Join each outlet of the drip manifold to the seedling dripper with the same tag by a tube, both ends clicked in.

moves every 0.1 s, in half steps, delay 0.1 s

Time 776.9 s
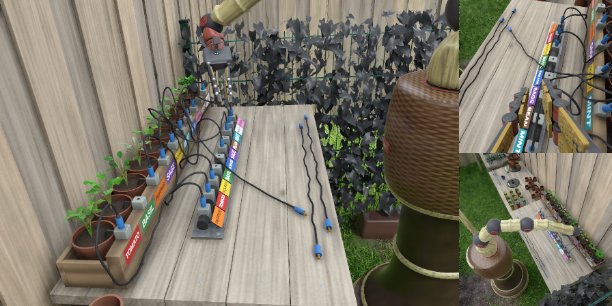C527 R488592536519579441406498467022e563494535

R543488435537410521500
R543492429531410522500
R543500421522408524500
R546510411517406521500
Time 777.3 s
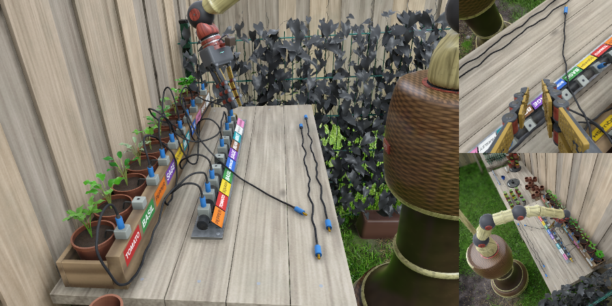C527 R497591521531592478445499417022e567480514

R549518403509404519500
R549524397503404516500
R549526395501404514500
R551524395497406514500
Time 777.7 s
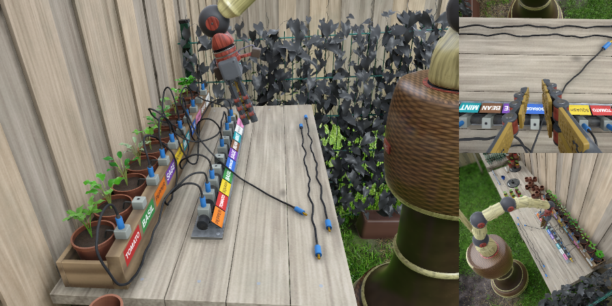C527 R507597500525597503512500401022e577471496

R551524395493406514500
R551524397491406513500
R551526397489404511500
R549528399487404509500
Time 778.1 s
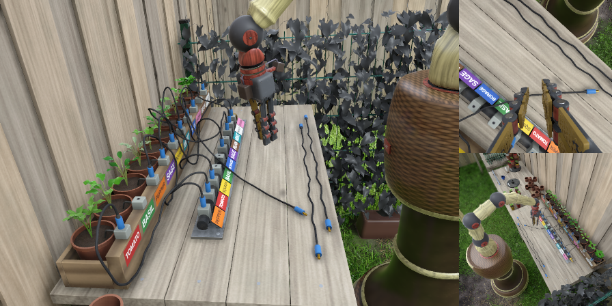C527 R517603478510599511573500432022e588465483

R547532403485406507500
R544536411484406505500
R539542420484406501500
R537548430484406499500
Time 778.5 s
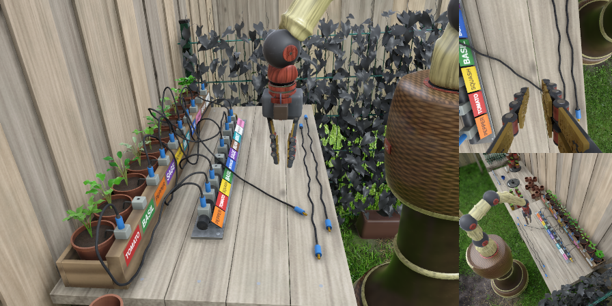C527 R526611458501600505600500495022e593465476

R532552436484408497500
R530550444484418497500
R525544456486434495500
R518534469490454495500
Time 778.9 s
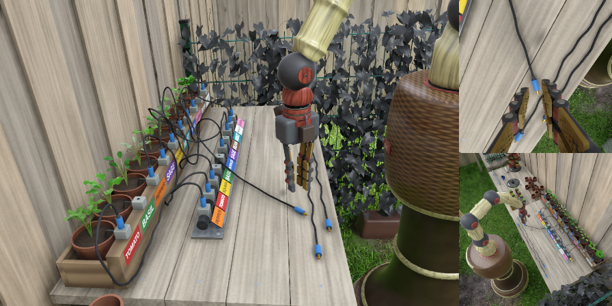C527 R532622446503600497585499552022e591471471

R511522485494474498500
R506512494496488500500
hold
hold
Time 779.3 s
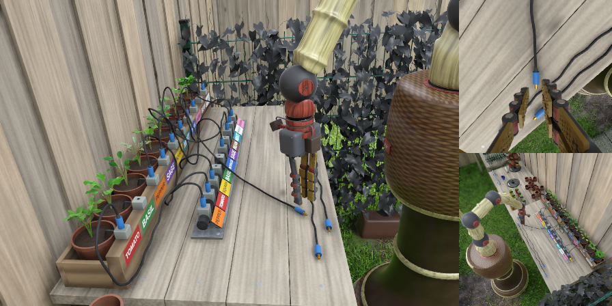C527 R533626443504600495578500563022e589473470

hold
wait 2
R502496504
R502496506
hold
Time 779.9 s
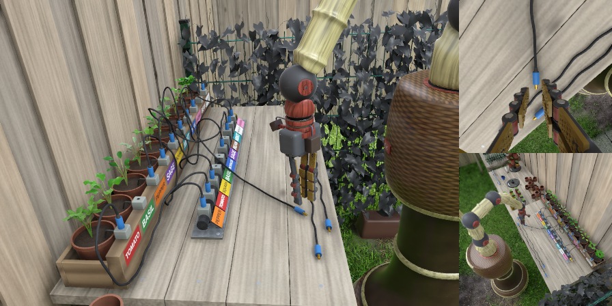C527 R533626444504600494578500563022e589473471

hold
hold
R500504506
R495510512500502500500
R491522519500504500500
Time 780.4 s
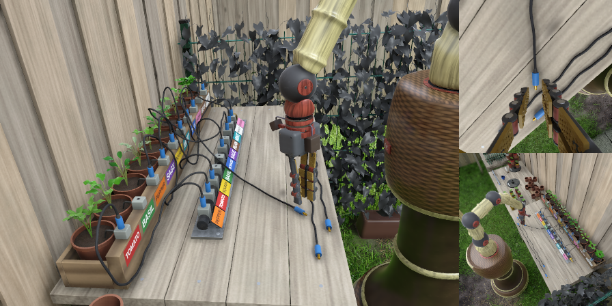C527 R533627444504600494578500563022e588474471

R486530523
R489532521500502500500
R493526516
R497520508
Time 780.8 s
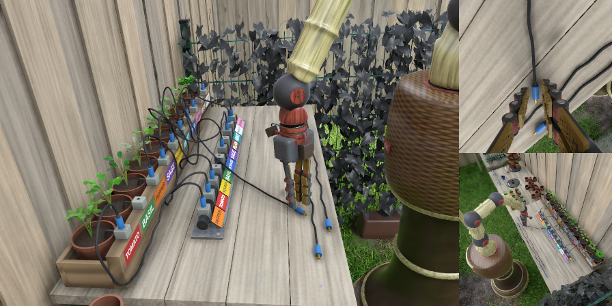C527 R530633448505600494579500561022e584479472

R502514504
R502506502
R502504502
hold
